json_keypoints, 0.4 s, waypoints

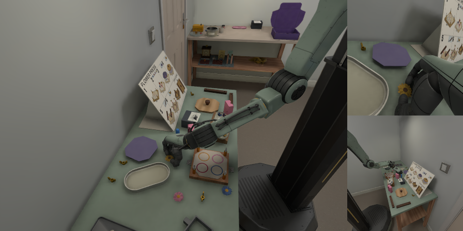R 652 11 -1, 27 7 -96, 31 -95 2, 16, tips 22 31 128, 23 80 130, 8 53 83, -13 49 74. Base. Camera 704 552 677, -11 -77 -62, -98 17 -4
{"arm": {"points": [620.5, 3.1, 113.9, 646.9, 28.7, -1.8, 658.1, -6.0, -1.2], "thumb": [22.4, 30.7, 128.5], "index": [23.0, 79.8, 130.2], "middle": [7.9, 52.7, 82.8], "ring": [-13.1, 49.2, 73.7]}, "base": [0.0, 0.0, 0.000]}

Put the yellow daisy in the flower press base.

{"arm": {"points": [614.8, 5.5, 173.1, 642.6, 29.0, 57.5, 652.0, -3.1, 58.1], "thumb": [22.2, 31.9, 127.7], "index": [23.0, 76.9, 129.3], "middle": [7.9, 52.8, 82.5], "ring": [-13.1, 49.3, 73.5]}}
